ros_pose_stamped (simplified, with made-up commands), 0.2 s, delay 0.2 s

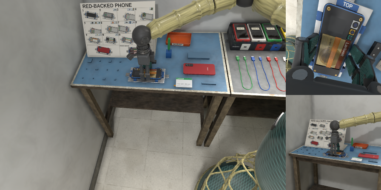R 786 -36 853, -1 -1 -100, 58 -81 0, 73. Base. Camera 271 425 1585, 46 -37 -81, -72 -69 -9
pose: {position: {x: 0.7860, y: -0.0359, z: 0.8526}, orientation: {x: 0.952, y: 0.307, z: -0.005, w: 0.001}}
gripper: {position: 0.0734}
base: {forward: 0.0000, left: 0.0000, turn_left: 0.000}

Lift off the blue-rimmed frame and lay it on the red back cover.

pose: {position: {x: 0.7858, y: -0.0358, z: 0.8630}, orientation: {x: 0.952, y: 0.307, z: -0.005, w: 0.002}}
gripper: {position: 0.0690}
